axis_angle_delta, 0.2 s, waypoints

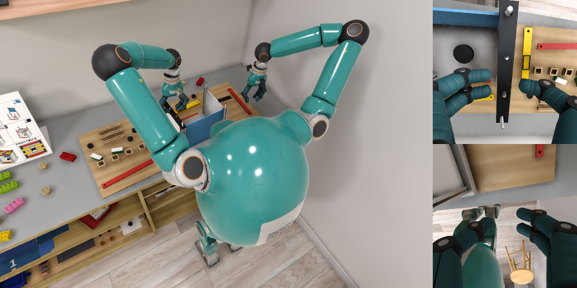R 299 -242 255, 0 1 -100, -6 -100 -1, 31, tips 0 -25 145, 12 23 147, -12 23 147. L 387 110 251, -9 7 -99, -7 99 7, 32, tips 0 25 129, 12 -24 131, -12 -24 130. Base. Camera -313 379 1001, 49 -36 -79, -51 -86 8

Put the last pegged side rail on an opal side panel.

right position: 0.0 0.0 0.0; gripper: 3.0; thumb: 0.0 0.1 0.0; index: 0.0 -0.1 0.0; middle: 0.0 -0.1 -0.1
left position: 0.0 0.0 1.7; rotation: 0.60 0.75 0.28 0.1; gripper: 3.3; thumb: 0.0 0.1 0.0; index: 0.0 -0.1 0.0; middle: 0.0 0.0 0.0
base: 0.0 0.0 0.0
